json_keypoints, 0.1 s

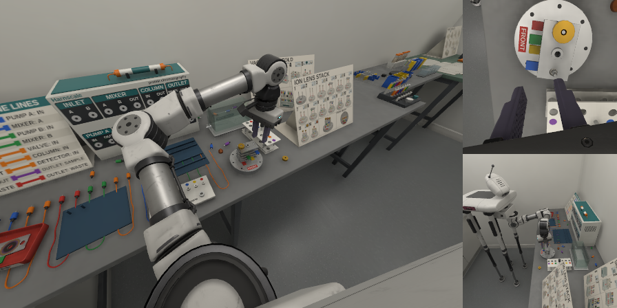R 647 -238 145, 0 0 -100, 87 49 0, 33. Base. Camera 248 -21 505, 67 -18 -71, -26 -96 0
{"arm": {"points": [647.0, -237.7, 264.9, 623.3, -250.9, 144.9, 670.0, -224.7, 144.8]}, "base": [0.0, 0.0, 0.000]}

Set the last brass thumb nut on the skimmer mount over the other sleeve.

{"arm": {"points": [639.0, -292.5, 262.9, 615.7, -305.8, 142.9, 662.2, -279.5, 142.9]}}
